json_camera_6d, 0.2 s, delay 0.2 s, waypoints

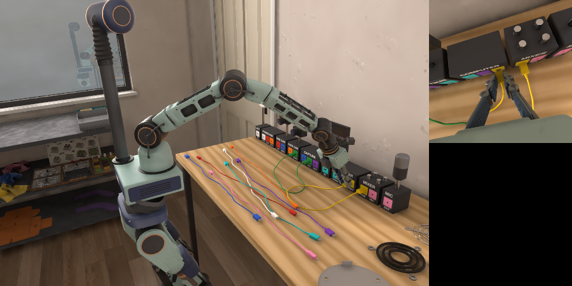R 521 153 1259, 50 71 49, 41 31 -86, 18. Base. Camera 685, -6 -93 -36
{"arm": {"position": [0.521, 0.153, 1.259], "rotation": [0.762, -0.633, 0.136, 0.410, 0.309, -0.858], "gripper": 0.018}, "base": [0.000, 0.000, 0.000]}

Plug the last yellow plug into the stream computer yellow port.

{"arm": {"position": [0.530, 0.151, 1.263], "rotation": [0.757, -0.641, 0.130, 0.408, 0.307, -0.860], "gripper": 0.000}, "base": [0.000, 0.000, 0.000]}
